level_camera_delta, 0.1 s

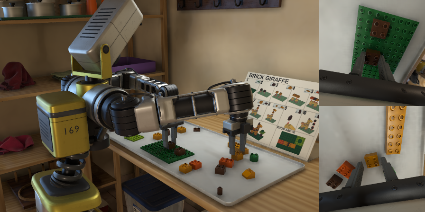R 277 508 1169, 0 100 0, 84 0 55, 42. L 26 511 1263, 0 100 0, -81 0 -59, 30. Base. Camera 549, -1 27 96, 100 3 0

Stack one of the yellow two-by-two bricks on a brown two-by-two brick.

R500512500500499500500 L500505500500500500471 B500500500
